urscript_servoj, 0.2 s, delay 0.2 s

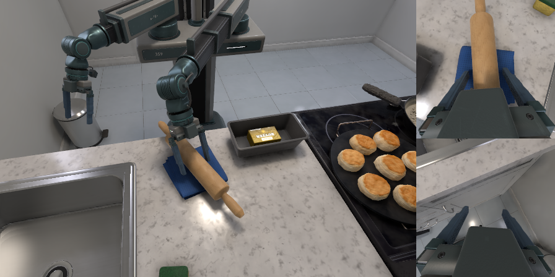R joints 44 5 16 7 -61 -16, 456 -522 42, 43 -25 -87, -50 -87 1, 80. L joints -32 123 145 -24 -71 63, 734 -146 43, 48 15 -87, 43 -90 8, 80. Torso joints 670. Camera 1111 -200 607, -63 15 -76, 21 98 2
servoj([0.7658, 0.005, 0.016, 0.1304, -1.0678, -0.2772]) # right
rq_move(0) # right
servoj([-0.5529, 0.123, 0.145, -0.4133, -1.2364, 1.0924]) # left
rq_move(1) # left
set_torso([0.670])

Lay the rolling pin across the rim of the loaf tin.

servoj([0.7646, 0.004, 0.015, 0.1310, -1.0629, -0.2765]) # right
servoj([-0.5540, 0.123, 0.145, -0.4172, -1.2342, 1.0947]) # left
set_torso([0.668])
